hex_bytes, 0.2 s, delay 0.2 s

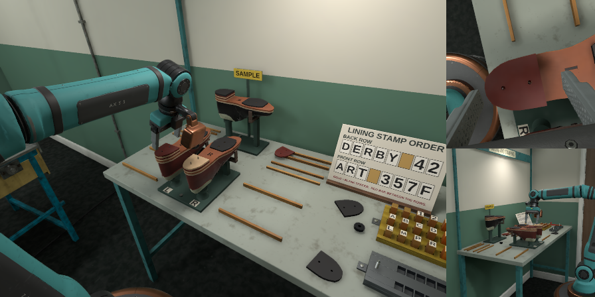R -217 405 741, -29 94 20, 59 1 81, 87. Camera 611, -4 52 85, 100 7 0

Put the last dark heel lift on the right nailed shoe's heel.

6C49FE7A27EB7DF851369
